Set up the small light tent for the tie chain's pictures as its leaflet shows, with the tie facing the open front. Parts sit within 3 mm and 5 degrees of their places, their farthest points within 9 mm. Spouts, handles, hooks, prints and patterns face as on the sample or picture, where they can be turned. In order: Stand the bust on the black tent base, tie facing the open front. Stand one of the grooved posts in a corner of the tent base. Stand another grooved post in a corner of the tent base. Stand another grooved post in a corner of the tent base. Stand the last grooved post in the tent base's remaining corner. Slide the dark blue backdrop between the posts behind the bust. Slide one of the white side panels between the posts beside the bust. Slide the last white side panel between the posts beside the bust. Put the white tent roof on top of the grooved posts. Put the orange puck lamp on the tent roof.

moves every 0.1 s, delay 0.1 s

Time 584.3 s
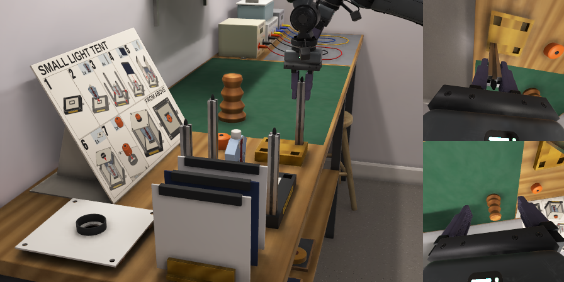C522 R572585668464593510470499405094e675565659 L560609616500600500405500530024e537502558

L499477497
L497475491
L493481476
L490491462
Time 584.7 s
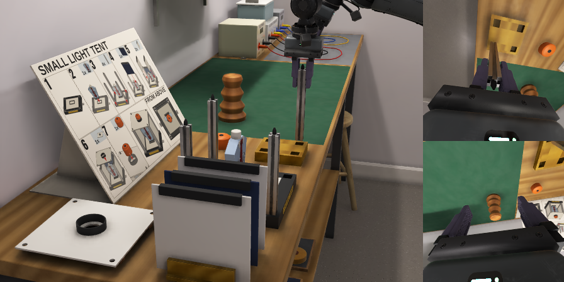C522 R572585668464593510470499405094e675565659 L559599613500600500405500530024e535497554

L488498453e491491457
L487502451e494493455
L487504450e497495453
L487505450e500496451
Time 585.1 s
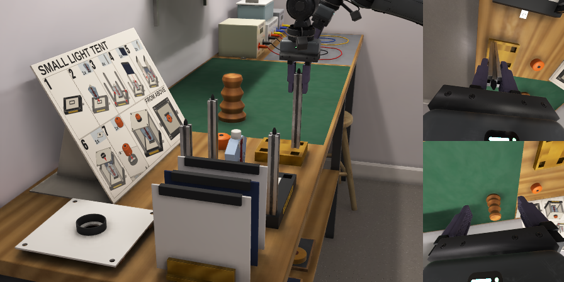C522 R572585668464593510470498405094e675565659 L553599590500600500405500530024e530493531

L487504450e503494451
L487504452
L488504457
L490504464
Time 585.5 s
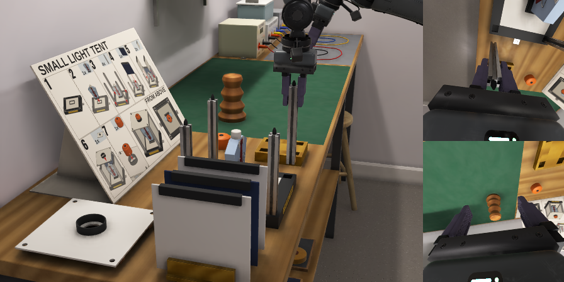C522 R572585668464593510470498405094e675565658 L548601572500600500405500530024e532491514

L494504475
L496504486
L498503494
hold
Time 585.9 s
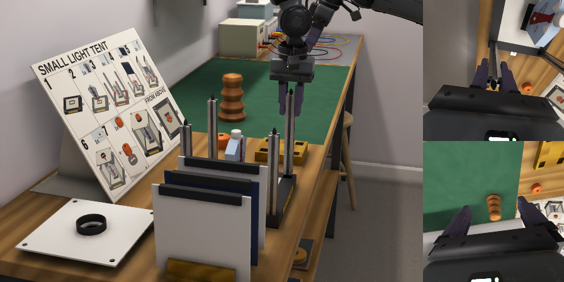C522 R572585668464593510470498405094e675565659 L545603562500600500405500530024e535491502

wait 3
L500500499
L500502499
L500503499
L500504500
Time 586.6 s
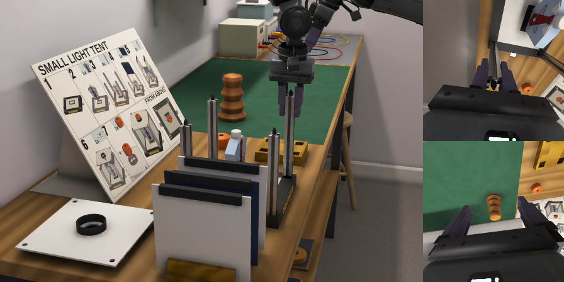C522 R572585668464593510470499405094e675565659 L545603562500600500405500530024e535491502

L500505500
L500505500
L500505500
L500505500
